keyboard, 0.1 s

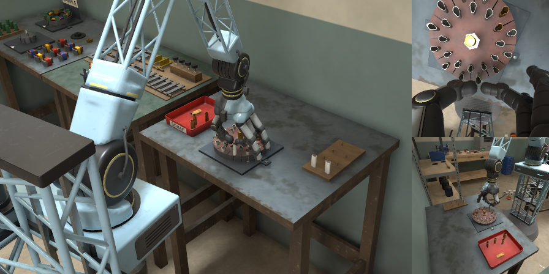R 31 911 1359, 1 100 6, 86 2 -51, 5, tips 0 -17 159, 30 95 176, 0 10 160, -30 94 176. Camera 1814, -4 54 84, 100 7 0

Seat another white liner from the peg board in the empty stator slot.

> d1 r1 k1 q4 z9 thumb 0 -1 -1 index 0 10 -6 middle 0 2 0 ring 0 10 -5
